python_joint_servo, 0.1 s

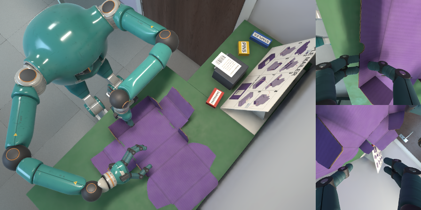R joints 118 73 -87 75 -8 52 49, 656 -110 120, 16 93 -33, -69 34 63, 72, tips 0 -45 146, 12 43 147, -12 44 146. L joints 133 40 -78 97 -75 85 85, 458 -54 41, -1 -8 -100, 100 -3 -1, 15, tips 0 7 128, 12 -25 133, -12 -26 126. Torso joints 301. Base. Camera 817 -140 1159, -26 20 -95, 70 71 -4
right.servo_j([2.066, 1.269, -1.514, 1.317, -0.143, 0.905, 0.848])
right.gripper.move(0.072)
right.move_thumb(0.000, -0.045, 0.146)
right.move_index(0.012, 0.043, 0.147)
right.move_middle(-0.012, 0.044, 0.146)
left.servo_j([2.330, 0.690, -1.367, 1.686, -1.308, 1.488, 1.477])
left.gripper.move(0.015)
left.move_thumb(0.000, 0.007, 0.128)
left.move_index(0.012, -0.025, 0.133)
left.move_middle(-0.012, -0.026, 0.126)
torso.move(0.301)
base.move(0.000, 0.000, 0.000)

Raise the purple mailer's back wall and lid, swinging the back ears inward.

right.servo_j([2.088, 1.151, -1.586, 1.147, -0.155, 0.944, 1.025])
left.servo_j([2.319, 0.682, -1.384, 1.660, -1.330, 1.487, 1.463])
left.gripper.move(0.001)
left.move_thumb(0.000, 0.006, 0.128)
left.move_index(0.012, -0.016, 0.130)
left.move_middle(-0.012, -0.019, 0.130)
